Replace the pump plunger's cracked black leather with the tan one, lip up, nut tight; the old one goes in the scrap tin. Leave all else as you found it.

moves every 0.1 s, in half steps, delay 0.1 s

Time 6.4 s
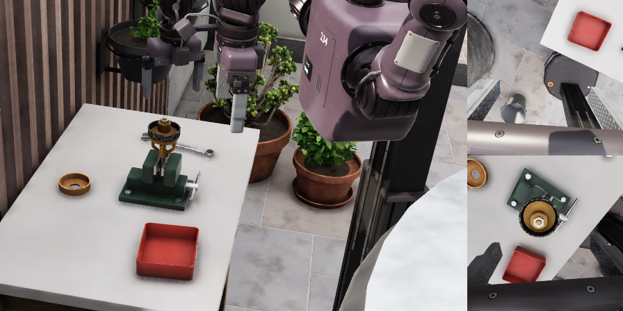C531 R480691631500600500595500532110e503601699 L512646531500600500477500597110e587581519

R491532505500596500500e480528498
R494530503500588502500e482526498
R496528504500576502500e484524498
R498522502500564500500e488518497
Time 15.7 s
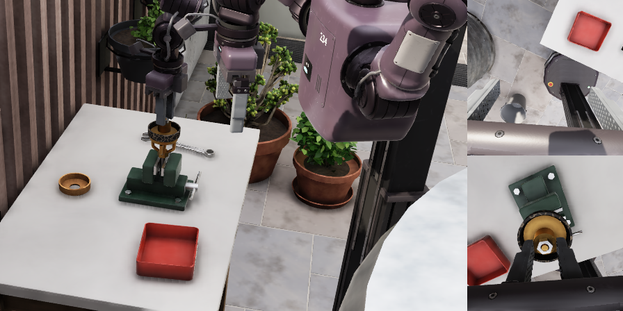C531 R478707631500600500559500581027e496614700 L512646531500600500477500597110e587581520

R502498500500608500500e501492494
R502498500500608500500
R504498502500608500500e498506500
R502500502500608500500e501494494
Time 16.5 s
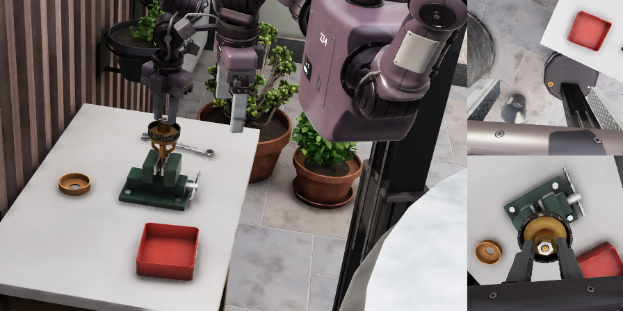C531 R478707631500600500581500442027e495614700 L512646531500600500477500597110e587581519

R502500500500588500500
R502500502500564500500
R502500502500536500500
hold
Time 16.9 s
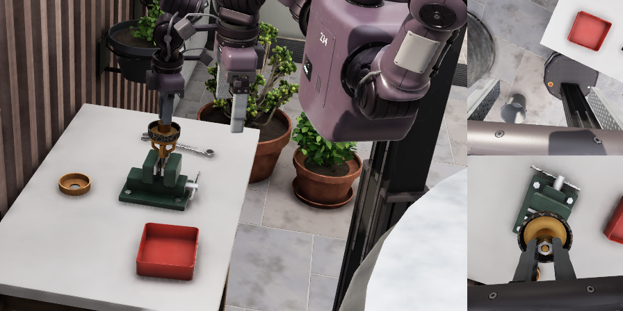C531 R478707631500600500533500406017e495615700 L512646531500600500477500597110e587580519

hold
hold
hold
R502498502500454500500e503488492
R502498502500408500500
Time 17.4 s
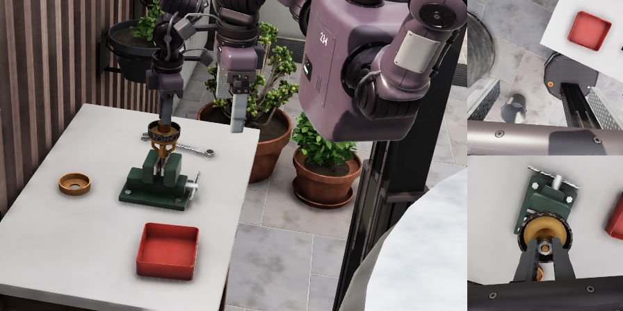C531 R478707631500600500546500411017e496614699 L512646531500600500477500597110e587581519

R502498502500394500500
R502498502500392500500e505482490
R502498502500392502500
R502498502500392502500e505480488
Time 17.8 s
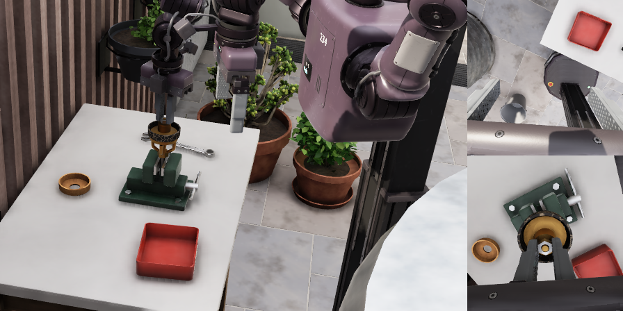C531 R478707631500600500593500464016e496611699 L512646531500600500477500597110e587581519

R502498500500392500500
R502498500500390500500
R504498500500390500500e507480487
R504498502500392500500
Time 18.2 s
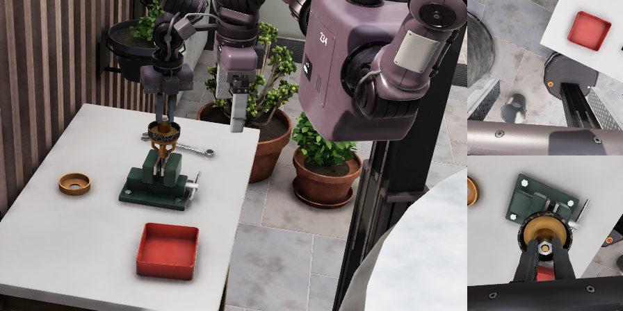C531 R478707631500600500589500546016e498607697 L512646531500600500477500597110e587580519

R504498502500394500500e498500498
R504498502500392500500
R504498502500392500500
R504498502500392500500e498504498
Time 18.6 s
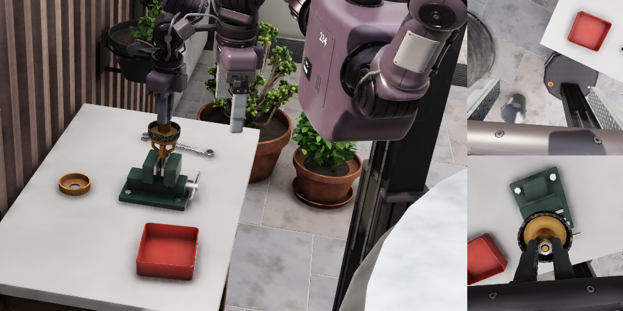C531 R478707631500600500526500596016e499605696 L512646531500600500477500597110e587580519

R504498502500392500500
R504498502500392500500e498504500
R504498502500392500500
R504498502500392500500
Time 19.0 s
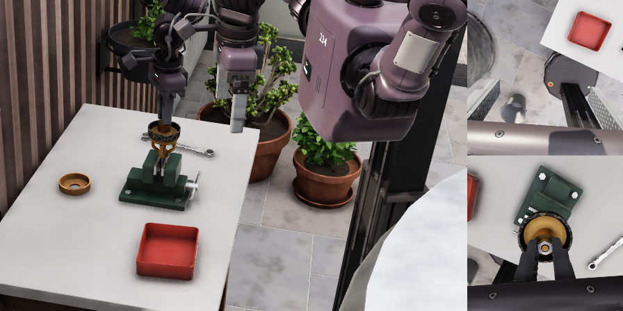C531 R478707631500600500438500578016e499605696 L512646531500600500477500597110e587581519

R504498502500392500500e496508502
R504498502500392500500
R504498504500392500500
R504498504500392500500e496506500
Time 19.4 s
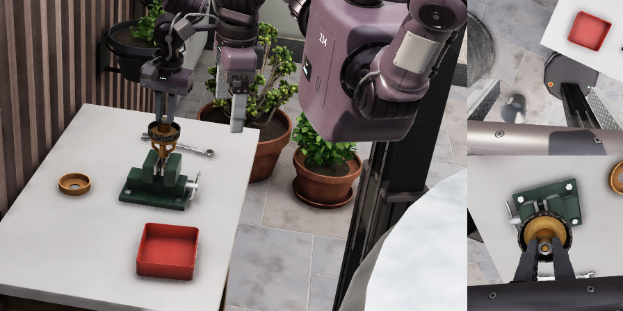C531 R478706631500600500401500517016e499605696 L512646531500600500477500597110e587581520

R504498504500392500500
R502498504500394498511
R502498504502412500500e494506495
R502498504502436500500
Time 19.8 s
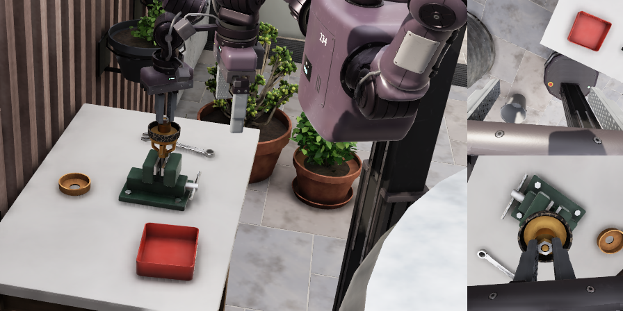C531 R478706631500600500420500441016e499604696 L512646531500600500477500597110e587580519

R502498504500466500500
R502498502500490500500
R502500500
R502500500500500500500
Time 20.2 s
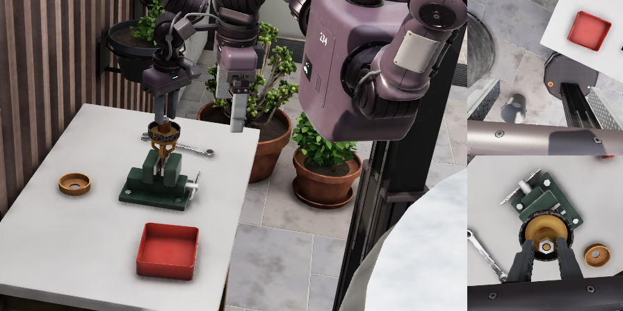C531 R478706632500600500435500424027e499605696 L512646531500600500477500597110e587580519

hold
hold
hold
R502498500500546500500
R502498500500592500500
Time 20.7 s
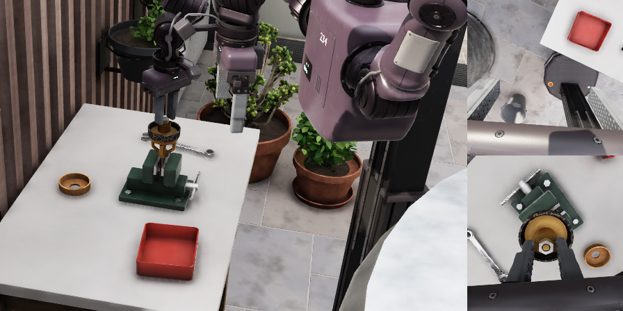C531 R478706631500600500435500424027e499605696 L512646531500600500477500597110e587580519

R502500502500608500500
R502500502500608500500
R502500502500608500500e494516503
R502498502500608502500
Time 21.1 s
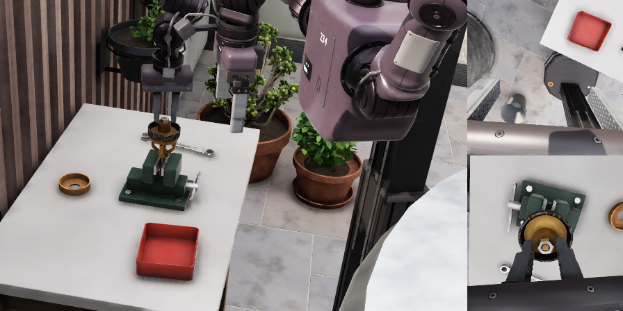C531 R478706631501600500400501501027e497610698 L512646531500600500477500597110e587581519

R502498500500610502500
R502498500500608500500
R502500502500608500500e494512501
R502500502500608500500e500496496
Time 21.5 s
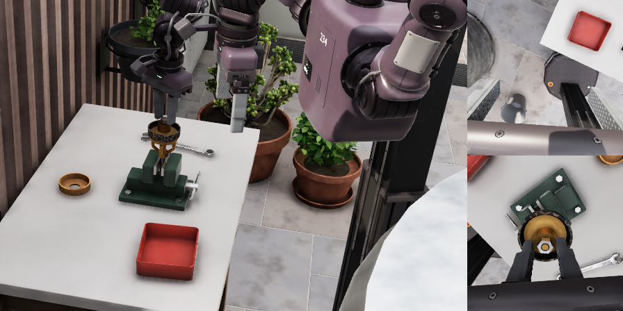C531 R478706631500600500426500567027e496614699 L512646531500600500477500597110e587581519

R502500500500608500500e501494494
R502498500500608500500
R502498500500608500500e496506500
R502500502500608500500e501492494
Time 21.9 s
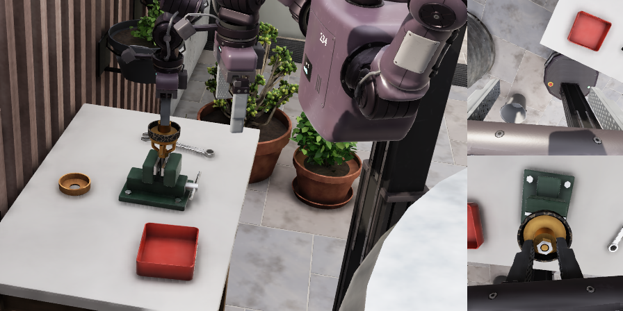C531 R478706631500600500511500599027e495614700 L512646531500600500477500597110e587580519

R502498502500608502500
R504498500500608500500e496510500
R502500500500608500500e501496494
R502500502500608500500e501494494
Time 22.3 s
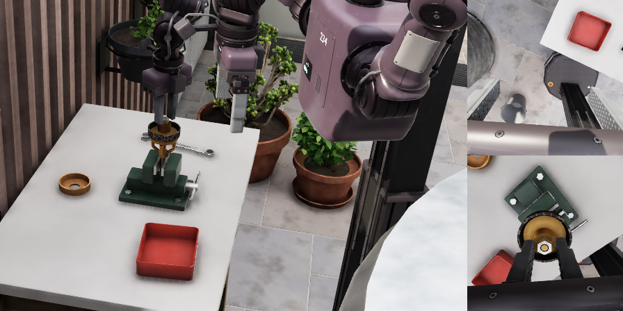C531 R478706631500600500581500559027e496613699 L512646531500600500477500597110e587581519

R502498502500608500500
R502498500500608500500e498500498
R502500500500608500500e501492494
R502498500500608500500
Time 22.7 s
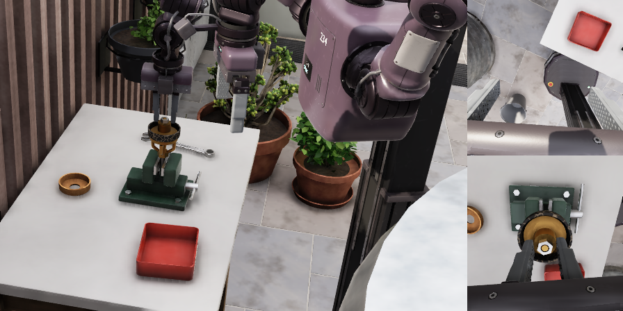C531 R478706631500600500600500490027e496613699 L512646531500600500477500597110e587580519

R502498502500608500500e496512502
R502500502500606500473e500496496
R502498502500588500500
R504498500500566500500e498500498
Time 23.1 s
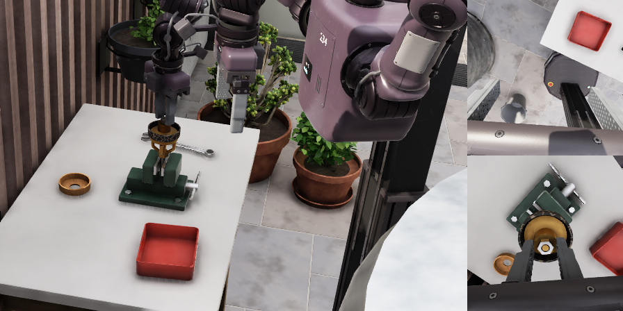C531 R478707631500600500560500420027e496614699 L512646531500600500477500597110e587581519

R502500500500536500500
hold
hold
hold
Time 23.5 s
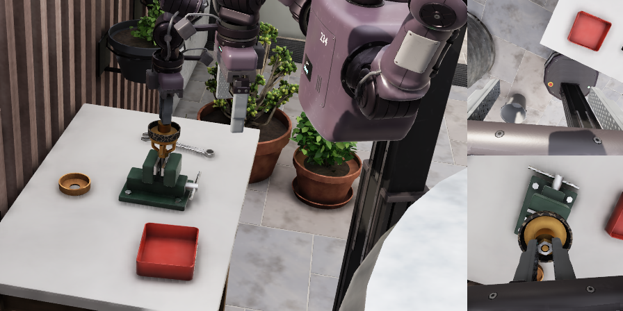C531 R478706631500600500533500406017e495614699 L512646531500600500477500597110e587580519

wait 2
R502500502500454500500
R502500502500408500500e505486494
R502500502500394500500
R502500502500392500500
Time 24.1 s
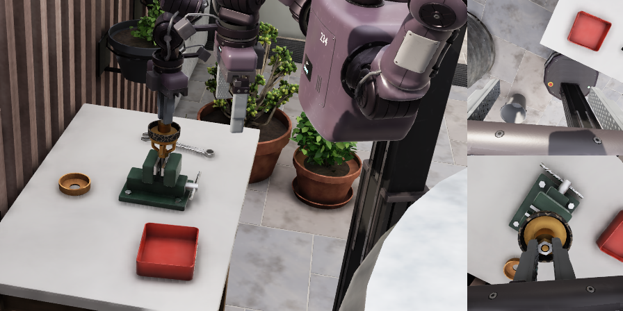C531 R478706631500600500571500430016e496611699 L512646531500600500477500597110e587581520

R502500500500392500500e505480490
R502500500500392500500
R502500500500392500500
R502500500500390500500e505482488
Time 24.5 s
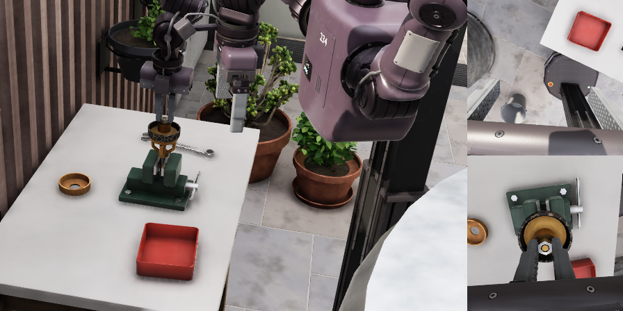C531 R478706631500600500600500505016e498608697 L512646531500600500477500597110e587581519

R504500500500390500500
R504500500498392500500
R504500500498392500500e500502500
R504500500500392500500
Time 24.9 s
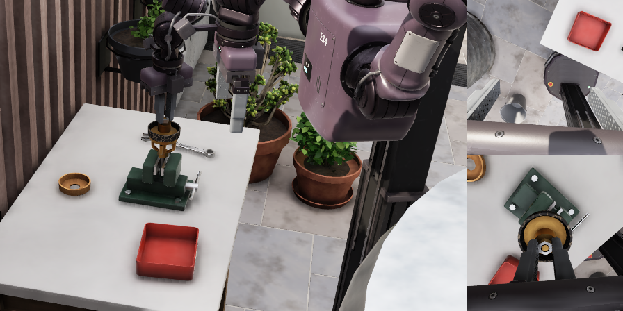C531 R478706631500600500563500578016e499605696 L512646531500600500477500597110e587581519

R504500502500392500500e498502498
R504500502500392500500
R504500502500392500500
R504500502500392500500e494508499
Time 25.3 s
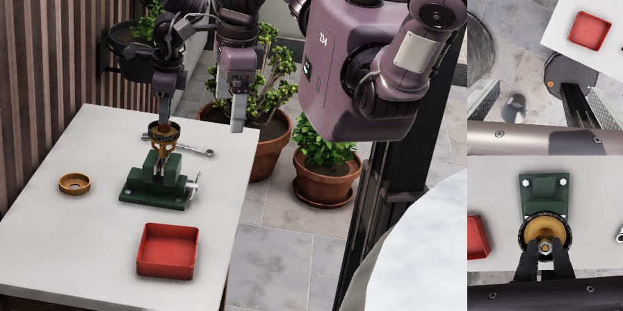C531 R478706631500600500496500600016e499604696 L512646531500600500477500597110e587581519

R504500502500392500500
R504500502500392500500
R504500502500392500500e496506500
R504500504500392500500
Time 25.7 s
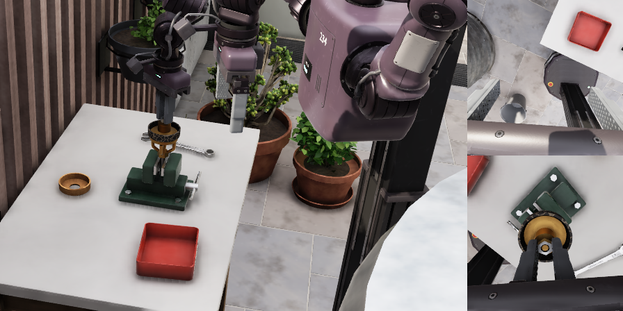C531 R478706631500600500423500564016e499604696 L512646531500600500477500597110e587580519

R504500504500392498500e498504500
R504500504502392500500e496506496
R504500504502392500500
R502498504500396500511
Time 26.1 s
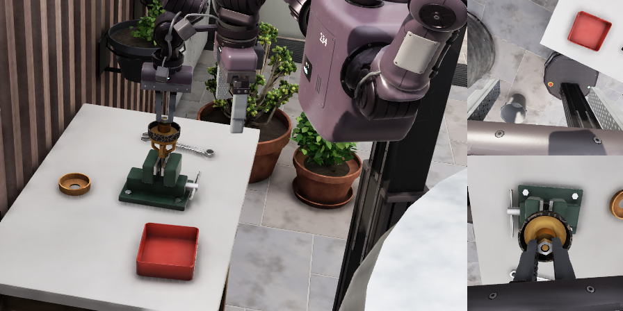C531 R478706631500600500401500486016e499605696 L512646531500600500477500597110e587581519

R502500504500412500500e500496496
R502500504502436500500
R502500504502466500500
R502498502500488500500
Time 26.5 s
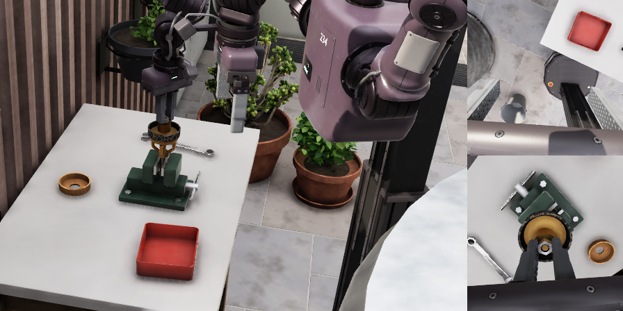C531 R478706631500600500433500426027e500603695 L512646531500600500477500597110e587581519

hold
hold
hold
hold
R502500500500548500500
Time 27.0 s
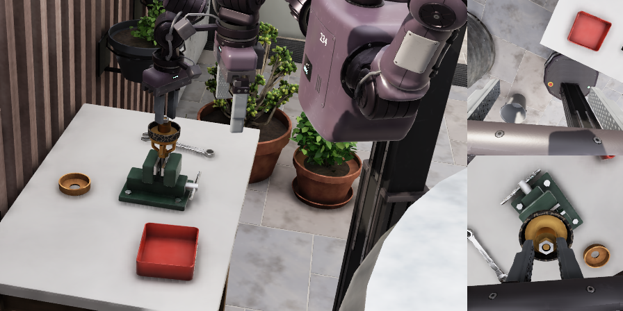C531 R478706631500600500435500424027e500603695 L512646531500600500477500597110e587581519

R502500500500594500500
R500500502500606500500
R502498502500608500500
R502498502500608500500e493514505
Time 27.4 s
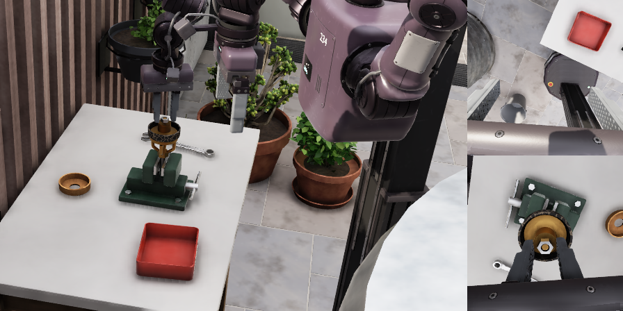C531 R478706631500600500402500480027e498607697 L512646531500600500477500597110e587581519

R502498502500608500500
R504500500500608500500
R502500500500608502500
R502500502500608502500e494514501
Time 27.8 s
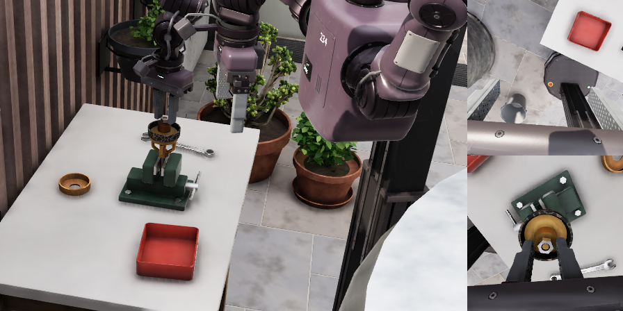C531 R478706631500600500426500567027e496612699 L512646531500600500477500597110e587580519

R502498502500608500500
R502498502500608500500
R502500500500608500500e500498496
R502500500500608500500e503488492
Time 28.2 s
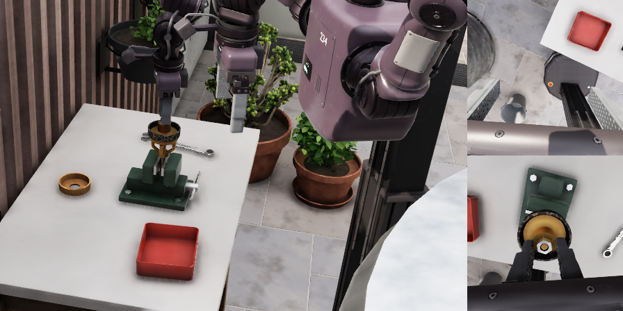C531 R478706631500600500490500600027e495614700 L512646531500600500477500597110e587580519

R502498500500608500500
R502498502500608500500e498502498
R502500502500608500500e501494494
R502498500500608500500
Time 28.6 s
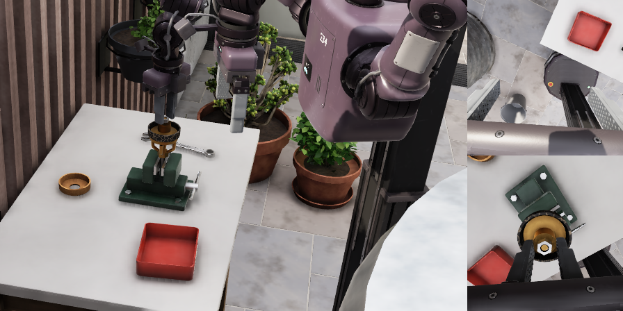C531 R478706631500600500567500574027e496613699 L512646531500600500477500597110e587581519

R502498500500608500500e496508500
R502500502500608500500e501494494
R502500502500608500500
R502498500500608500500e496508500
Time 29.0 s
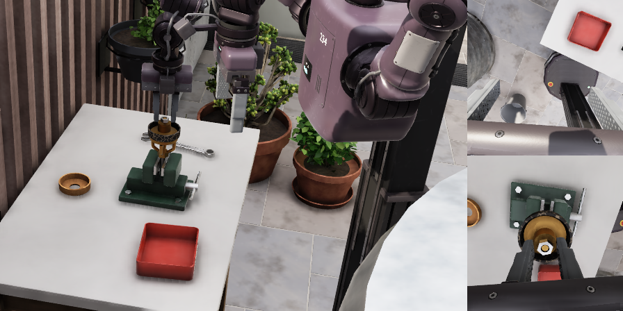C531 R478706631500600500600500500027e496613699 L512646531500600500477500597110e587581520

R502498500500608500500e501494494
R502498502500608500500e501492494
R504498502500604500473
R504500502500588500500
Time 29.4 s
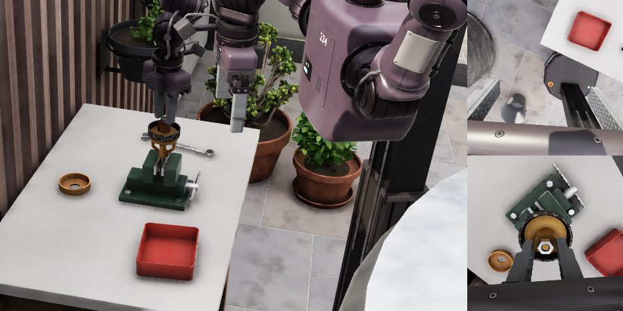C531 R478706631500600500568500426027e496613699 L512646531500600500477500597110e587580519

R502500500500566500500
R500500500500536500500
R502498500
hold
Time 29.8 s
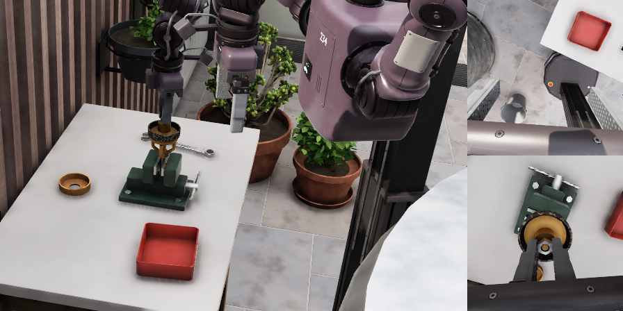C531 R478706631500600500533500405017e495616700 L512646531500600500477500597110e587580519

hold
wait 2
R502498502500454500500e503488494
R502498502500408500500
R502498502500394500500e505482492
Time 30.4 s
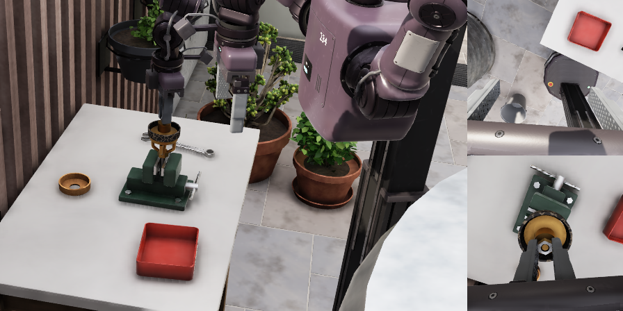C531 R478706631500600500555500416016e496614699 L512646531500600500477500597110e587580519

R502498502500392500500
R502498502500390500500
R502498502500392500500e505482490
R502498502500392500500
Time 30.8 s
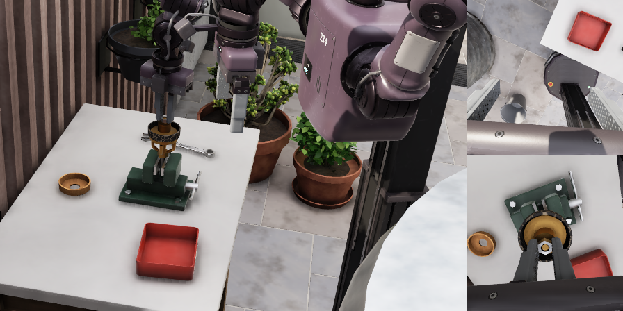C531 R478706631500600500599500484016e497610698 L512646531500600500477500597110e587580519

R502498502500392500500e505484490
R502498502500392500500
R504498502500392500500e507480489
R504498502500392500500
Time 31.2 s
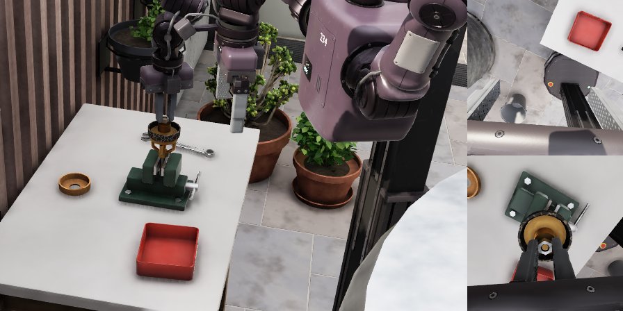C531 R478706631500600500578500562016e498606697 L512646531500600500477500597110e587581519

R504498502500392500500
R504498502500392500500e498500498
R504498502500390500500
R504498502500392500500e496506500
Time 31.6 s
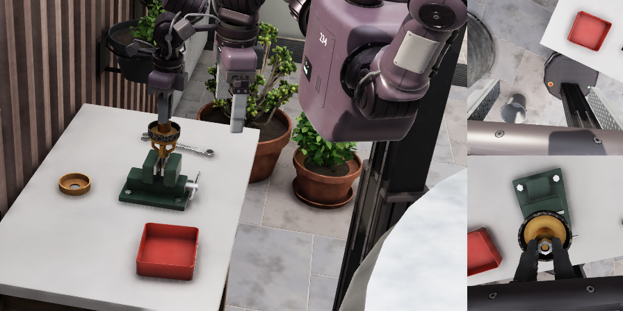C531 R478706631500600500506500600016e499604696 L512646531500600500477500597110e587580519

R504498502500392500500
R504498502500392500500
R504498502500392500500e496506500
R504498502500392498500
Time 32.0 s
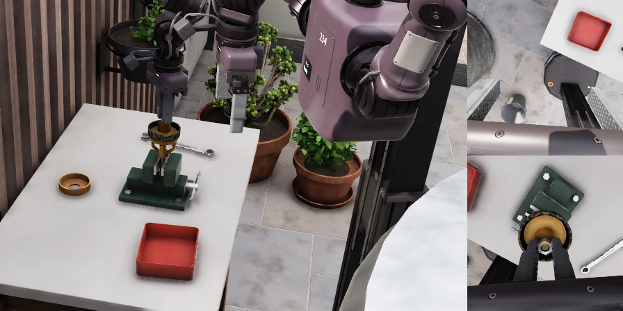C531 R478706631500600500438500578016e499604696 L512646531500600500477500597110e587580519

R504498502500392498500e498504498
R504498502500392500500
R504498502500392500500
R504498502500392500500e496502498
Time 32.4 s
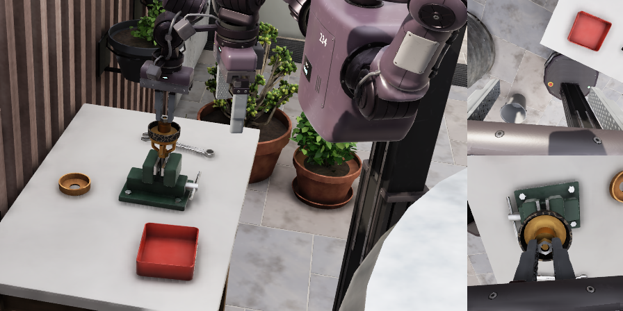C531 R478706631500600500400500507016e499604696 L512646531500600500477500597110e587581520

R502498502500396500511e494510501
R502498502500412500500
R502498502500434500500
R502498502500464500500
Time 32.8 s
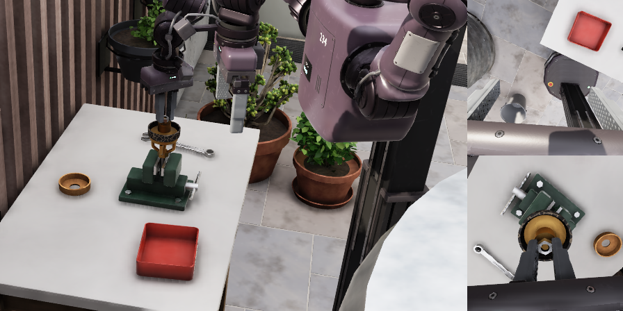C531 R478706631500600500423500436016e499604696 L512646531500600500477500597110e587581519

hold
R502500502
hold
hold
hold
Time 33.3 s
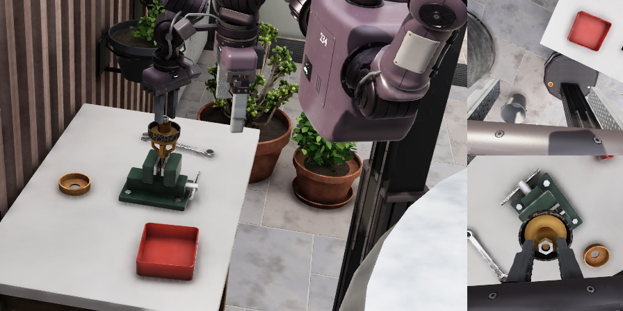C531 R478706631500600500435500424027e500604696 L512646531500600500477500597110e587581520

R502498500500546500500
R502498502500592500500
R502500502500606500500
R502500502500608500500e492516503
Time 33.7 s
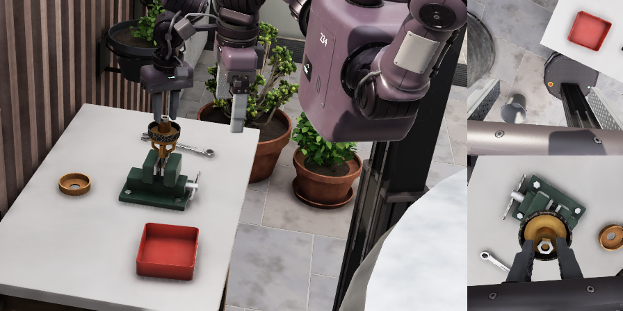C531 R478706631500600500408500460027e499606697 L512646531500600500477500597110e587581520

R502498502500608500500
R502498500500608500500
R504500500500608500500e492516501
R502498500500608500500
